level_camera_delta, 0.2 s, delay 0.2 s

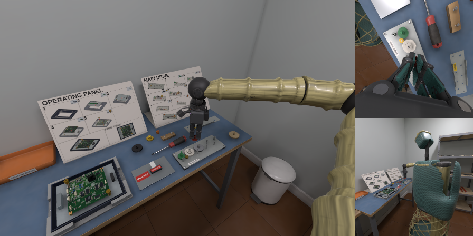R 82 491 557, -1 100 0, 12 0 99, 7. Base. Head -20 35. Camera 606, 0 58 81, 100 0 0

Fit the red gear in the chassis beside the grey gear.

R556506506499501499493 B500500500
